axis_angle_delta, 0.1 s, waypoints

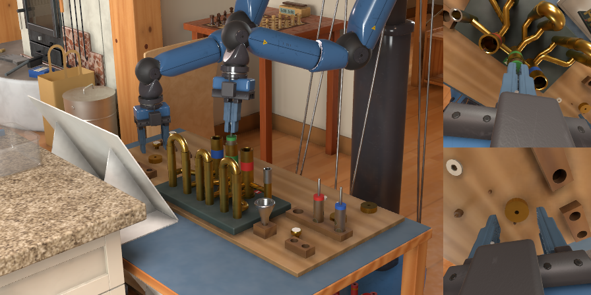R 546 -279 59, 0 0 -100, 93 -38 0, 56. L 545 57 203, 20 10 -97, 48 -88 1, 5. Base. Camera 1667 1336 829, -60 -71 -37, -75 66 -3

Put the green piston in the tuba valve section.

right position: 0.0 0.0 0.0; rotation: 0.08 -0.49 -0.87 0.7
left position: -0.1 0.0 -1.8; rotation: 0.81 -0.57 -0.11 0.7; gripper: 0.0
base: 0.0 0.0 0.0
